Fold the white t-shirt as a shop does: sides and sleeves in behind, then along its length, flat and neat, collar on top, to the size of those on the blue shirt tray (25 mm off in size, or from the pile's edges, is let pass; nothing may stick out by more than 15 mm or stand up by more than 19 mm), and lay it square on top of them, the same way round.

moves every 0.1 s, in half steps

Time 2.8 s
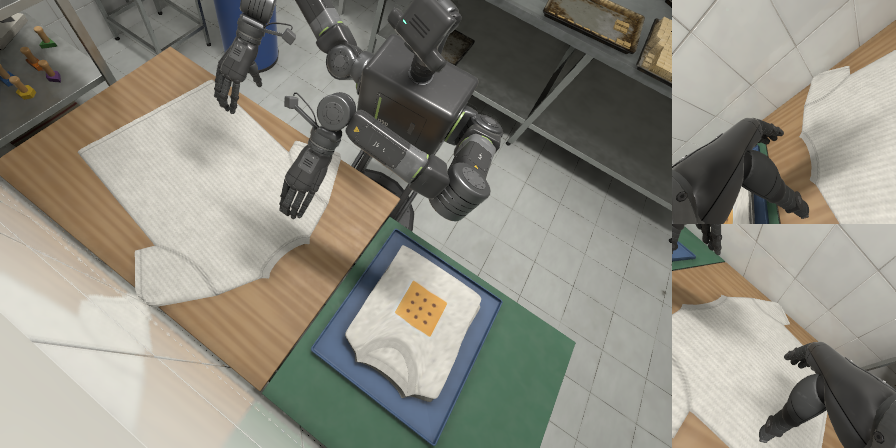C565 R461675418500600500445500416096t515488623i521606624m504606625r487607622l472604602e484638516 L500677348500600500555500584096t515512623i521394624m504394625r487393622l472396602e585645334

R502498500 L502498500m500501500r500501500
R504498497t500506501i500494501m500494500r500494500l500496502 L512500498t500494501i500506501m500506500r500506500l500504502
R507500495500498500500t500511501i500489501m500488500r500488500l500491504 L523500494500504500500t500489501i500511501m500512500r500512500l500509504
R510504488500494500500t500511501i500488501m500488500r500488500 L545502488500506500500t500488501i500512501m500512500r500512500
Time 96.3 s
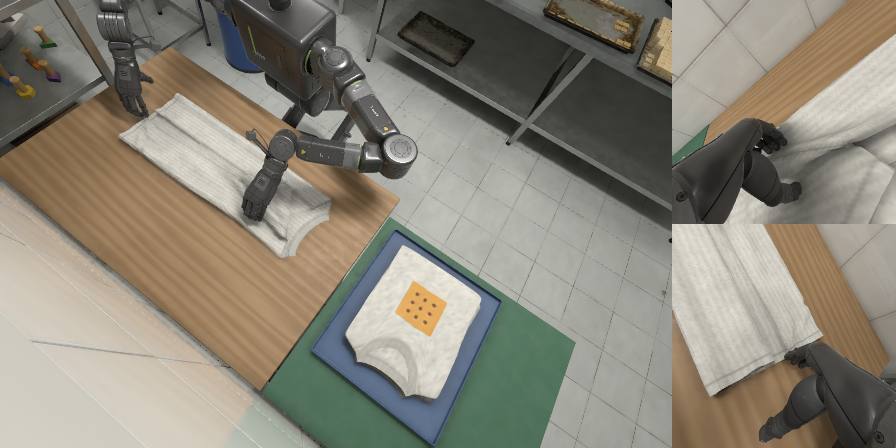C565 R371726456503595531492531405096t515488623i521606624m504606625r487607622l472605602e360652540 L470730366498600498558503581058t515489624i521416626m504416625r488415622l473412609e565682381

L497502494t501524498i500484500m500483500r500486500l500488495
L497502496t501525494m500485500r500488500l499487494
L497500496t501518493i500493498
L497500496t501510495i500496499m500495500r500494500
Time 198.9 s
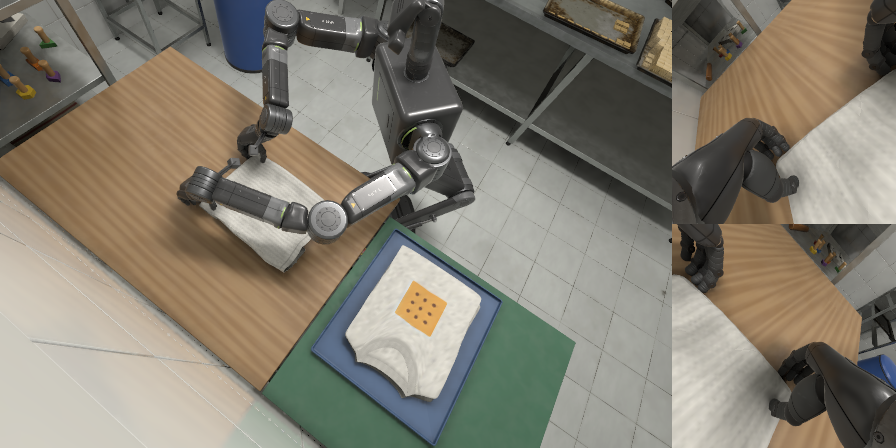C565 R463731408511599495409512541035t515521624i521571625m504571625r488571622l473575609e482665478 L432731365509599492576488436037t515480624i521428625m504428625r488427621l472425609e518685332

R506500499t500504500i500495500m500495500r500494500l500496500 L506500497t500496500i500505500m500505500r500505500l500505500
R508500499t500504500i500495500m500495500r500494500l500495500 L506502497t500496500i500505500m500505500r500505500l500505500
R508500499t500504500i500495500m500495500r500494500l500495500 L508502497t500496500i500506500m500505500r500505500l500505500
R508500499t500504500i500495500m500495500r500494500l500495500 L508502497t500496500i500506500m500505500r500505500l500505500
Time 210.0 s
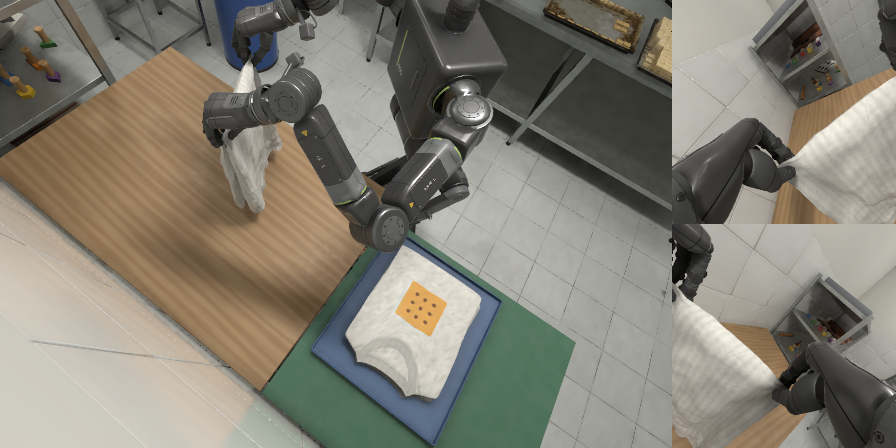C565 R467643416472596497404472490003t516535625i517553626m505552627r488547621l473549610e496611498 L461643362472596505595528484003t515467625i524450626m505448627r488453622l472451610e543655318

R486472523498486511500 L511472518501486508500
R486472523497486509500 L512472520499486508500
R486472523497486509500 L510472523500488510500
R482472524497486509500 L510474525500488510500
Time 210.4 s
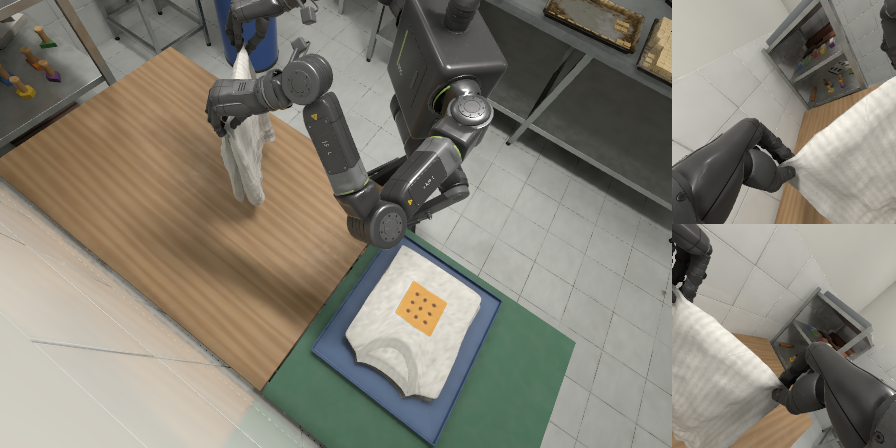C565 R464638419467594493408466482003t517535625i517553626m505552627r488547621l473549610e497612506 L463638366466594502594534492003t515467625i524450626m505448627r488453622l472451610e541653319

R482474525498486511500 L508474525501486508500
R482476524497488509500 L508474523501486508500
R484476523497488509500 L506476523499488508500
R485478519499490506500 L505478519499490508500
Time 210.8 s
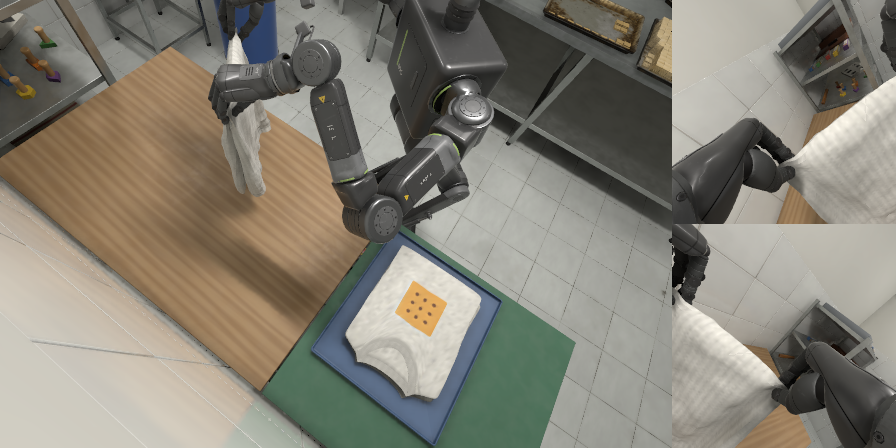C565 R460634423462592489412461474003t517535625i517553626m505552627r488547621l473549610e499613514 L464634370461592500592539501003t514467625i523450626m505448627r488453622l472451610e539651321

R489482516499490506500t501529488 L505482517499490506500
R492486512499492504500 L504486513499492504500
R494490511 L504490509
L503492506500498502500
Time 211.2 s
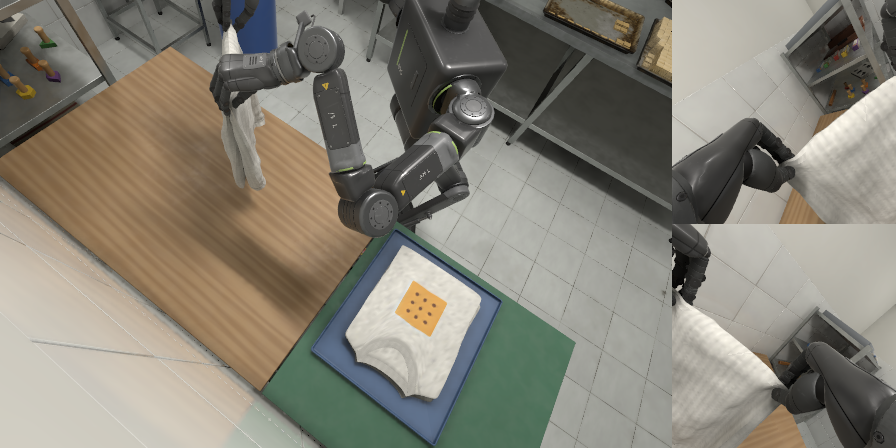C565 R457631426460591486414458470002t517535625i517554626m505552627r488547621l473549610e500615518 L464631372458591497591542505003t514467625i523450626m505448627r488453622l472451610e536649323

hold
hold
hold
hold
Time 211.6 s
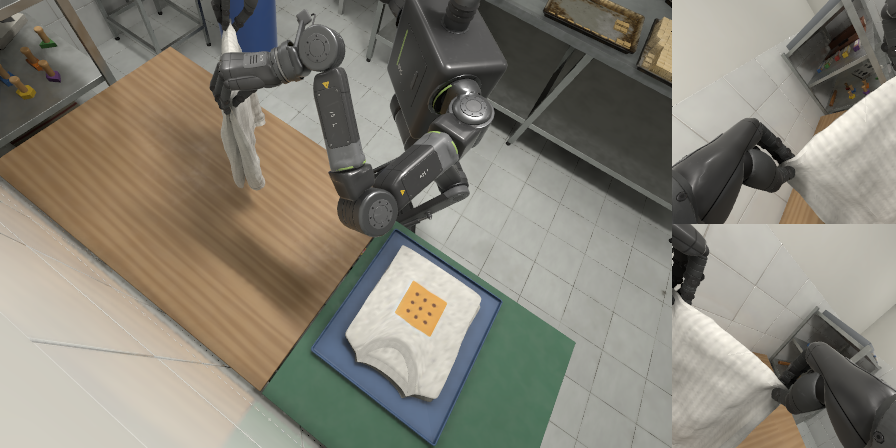C565 R457631426460591486414458470002t517535625i517554626m505552627r488547621l473549610e500615518 L464631373458591497590542506002t514467625i523450626m505448627r488453622l472451610e536649323

hold
R504496499
L504498499
hold
hold
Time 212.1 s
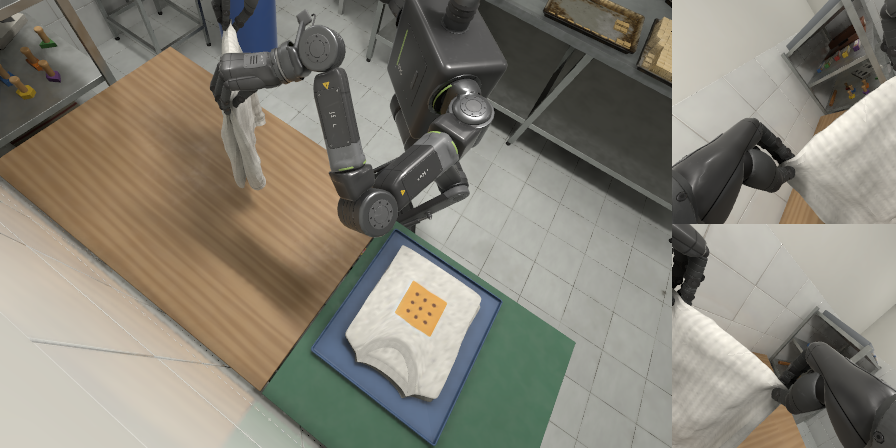C565 R457631426461591486414458470002t517535625i517554626m505552627r488547621l473549610e500615518 L464631372458591497590542506002t514467625i523450626m505448627r488453622l472451610e536649323

R502498502
hold
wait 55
B498502504
B494507512
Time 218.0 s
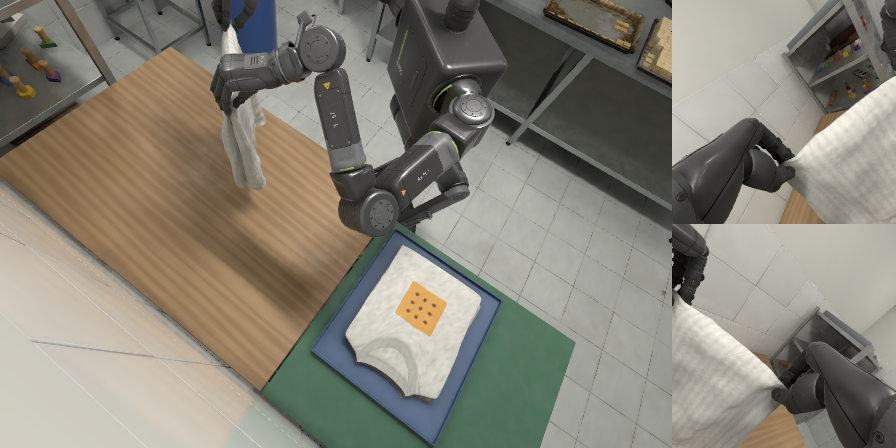C565 R457631425461591486414458469002t517535625i517554626m505552627r488547621l473549610e500615518 L465631372458591497590542506002t514467625i523450626m505448627r488453622l472451610e537649323

B489514524
R509494494500498502500 B484521536
B479526547
B474531556
